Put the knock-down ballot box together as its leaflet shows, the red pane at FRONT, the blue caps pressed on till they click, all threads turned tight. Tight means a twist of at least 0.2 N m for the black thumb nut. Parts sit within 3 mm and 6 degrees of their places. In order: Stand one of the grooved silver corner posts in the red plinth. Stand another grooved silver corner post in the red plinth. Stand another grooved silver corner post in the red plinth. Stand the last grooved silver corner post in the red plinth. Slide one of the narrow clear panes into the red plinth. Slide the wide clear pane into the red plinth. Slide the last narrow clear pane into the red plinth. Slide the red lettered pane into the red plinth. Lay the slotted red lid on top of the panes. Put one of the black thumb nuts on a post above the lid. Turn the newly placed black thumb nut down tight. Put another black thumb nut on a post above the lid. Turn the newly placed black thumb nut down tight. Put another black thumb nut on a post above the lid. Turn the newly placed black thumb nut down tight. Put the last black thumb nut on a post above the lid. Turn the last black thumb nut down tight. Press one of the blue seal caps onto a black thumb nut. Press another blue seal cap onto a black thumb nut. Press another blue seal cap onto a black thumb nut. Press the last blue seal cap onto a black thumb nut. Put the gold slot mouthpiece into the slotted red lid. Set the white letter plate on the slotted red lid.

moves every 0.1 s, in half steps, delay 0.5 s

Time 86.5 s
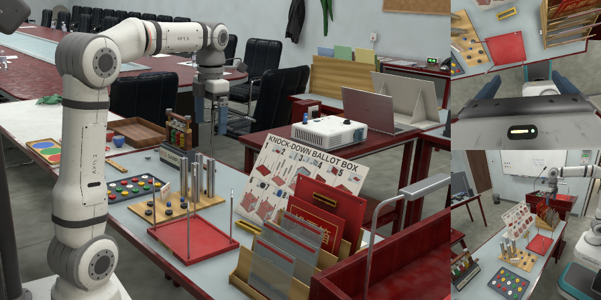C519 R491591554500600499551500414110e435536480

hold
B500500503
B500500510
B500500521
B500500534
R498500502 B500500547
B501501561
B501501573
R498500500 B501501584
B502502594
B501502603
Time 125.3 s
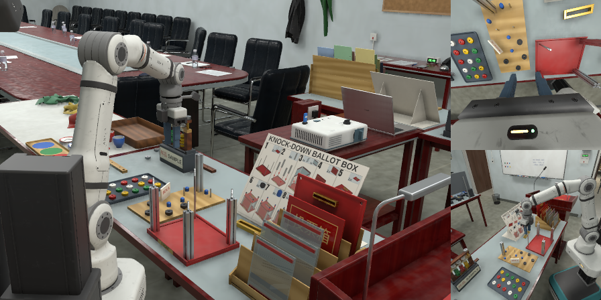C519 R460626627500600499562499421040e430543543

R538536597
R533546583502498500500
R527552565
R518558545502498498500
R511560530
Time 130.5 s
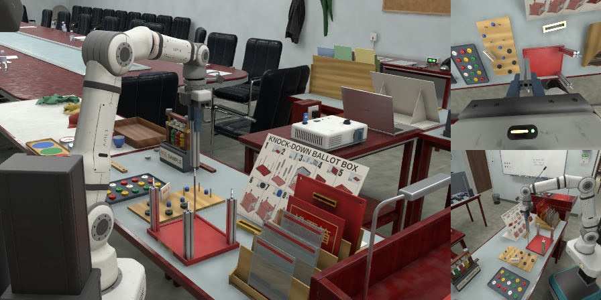C519 R477611615500600499560500420022e432540534

R500508498
hold
R500500500
hold
hold
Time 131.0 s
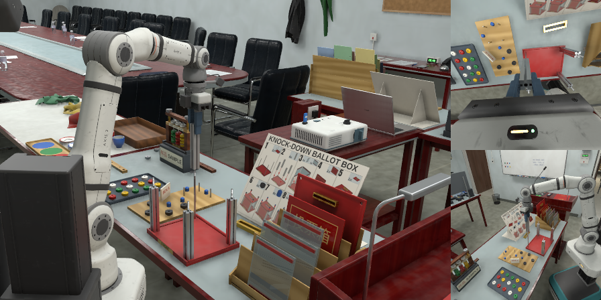C519 R477613615500600499560500420022e432540534

R500524500
R500550500
R500564500
R500562500
R500562498
R500564500
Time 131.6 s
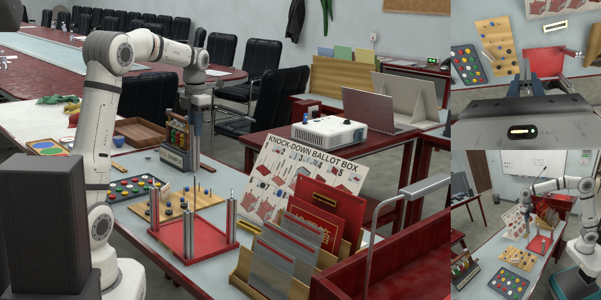C519 R477614614500600499560500420022e432540535

R500564500
R500564500
R500564500
R500564500
R500562500
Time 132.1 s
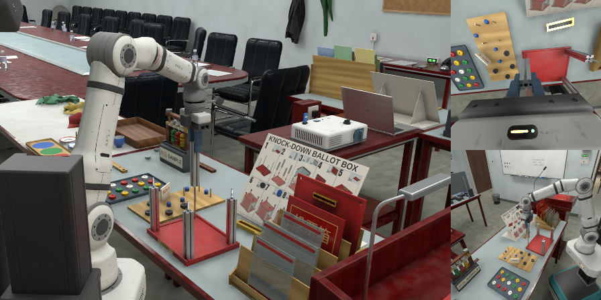C519 R477632614500600499560500420022e434542538

R500556500
R500544500
R500528500
R500512500
hold
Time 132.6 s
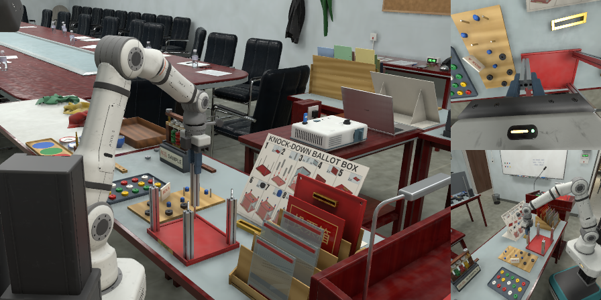C519 R477649614500600499560500420022e438545545

hold
R500500498500500500510
R500500498500500500509
hold
hold
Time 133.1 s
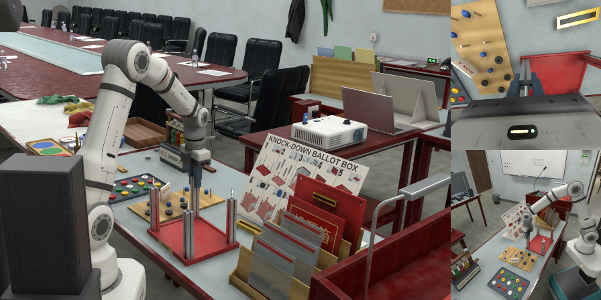C519 R477658614500600499560500420022e439546547

R500484502
R500456500
R500430498500502500500
R500418498
R502422498498510500500
R504434492496520500500
